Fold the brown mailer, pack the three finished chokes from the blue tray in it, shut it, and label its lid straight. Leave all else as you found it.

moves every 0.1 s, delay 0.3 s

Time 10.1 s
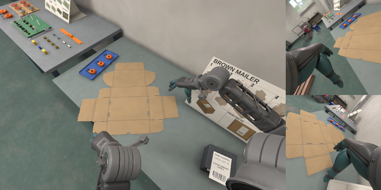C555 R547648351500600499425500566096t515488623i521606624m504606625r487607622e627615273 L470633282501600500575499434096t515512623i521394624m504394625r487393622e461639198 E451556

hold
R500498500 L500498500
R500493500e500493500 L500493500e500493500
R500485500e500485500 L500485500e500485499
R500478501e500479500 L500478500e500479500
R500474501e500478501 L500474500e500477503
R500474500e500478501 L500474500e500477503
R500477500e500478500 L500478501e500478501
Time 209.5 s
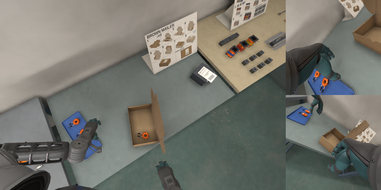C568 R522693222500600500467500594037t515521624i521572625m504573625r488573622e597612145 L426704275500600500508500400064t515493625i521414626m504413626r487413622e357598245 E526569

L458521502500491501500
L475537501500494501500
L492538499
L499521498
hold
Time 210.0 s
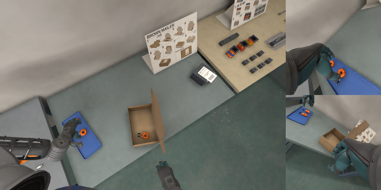C568 R522693222500600500467500594037t515521624i521572625m504573625r488573622e597612145 L403710276500600500525500403064t515493625i521414626m504413626r487413622e355592247 E526569

hold
hold
L501500500
L500502501t500496500i500505500m500505500r500504500
L500516500
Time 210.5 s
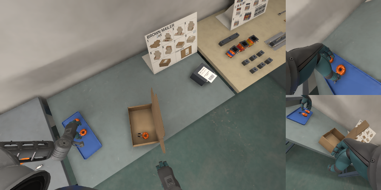C568 R522693222500600500467500594037t515521624i521572625m504573625r488573622e597612145 L403718276500600500526500403064t515493625i521414626m504413626r487413622e356597243 E526569

L500530499m500505500r500505500
L501533499t500497500i500505500m500505500r500505500
L500526500t500497500i500505500m500506500r500505500
L499515501t500497500i500505500m500506500r500505500
Lt500496500i500505500m500506500r500505500
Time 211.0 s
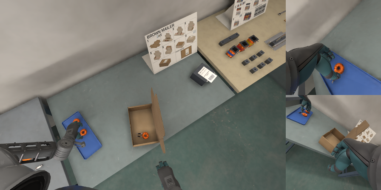C568 R522693222500600500467500594037t515521624i521572625m504573625r488573622e597612146 L403728275500600500526500403055t515489625i521419626m504419626r487419622e360605239 E526569

Lt500496500i500505500m500506500r500506500
Lt500496500i500506500m500506500r500506500
Lt500495500i500506500m500506500r500506500
Lt500498499i500501499m500501499r500507500
Lt500491499i499503499m500502499
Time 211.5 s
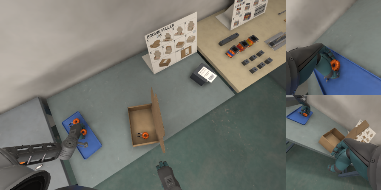C568 R522693222500600500467500594037t515521624i521572625m504573625r488573622e597612145 L403732276500600500526500403042t515484625i521426626m504427626r487426622e362608238 E526569

Lt501484497i499506498m501503498
Lt501481496i499509498m501506498
L500497500t501483497i500510498
L500491500t501483497i500512498m500508498r500501500
L499473500
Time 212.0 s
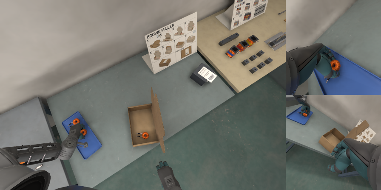C568 R522693222500600500467500594037t515521624i521572625m504573625r488573622e597612145 L403732276500600500526500403039t515482624i521428625m504428626r487434622e362608238 E526569

L500455501i499511498
L501446501
L506447501500501500500
L520455501500504500500
L535466503500508500500
